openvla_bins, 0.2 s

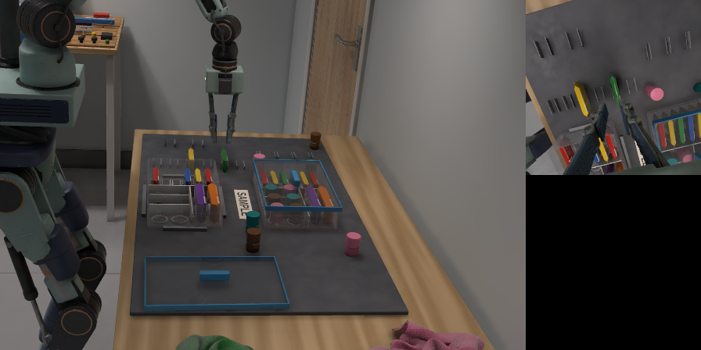R -109 -108 1975, -6 92 40, 99 1 14, 26. Base. Camera 822, 8 -91 -41

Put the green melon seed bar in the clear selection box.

134 132 144 127 128 131 47 128 128 128
